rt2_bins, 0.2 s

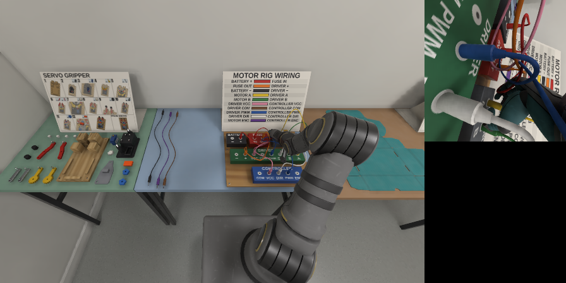R 554 -169 52, 48 -52 -70, 74 68 0, 11, tips 14 23 91, 15 56 91, 5 36 58. Base. Head 0 52. Camera 14 159 700, 62 0 -79, 0 -100 0

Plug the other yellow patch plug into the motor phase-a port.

0 127 128 129 128 128 120 215 128 128 128 128 127 128 128 128 129 128 128 128 128 128
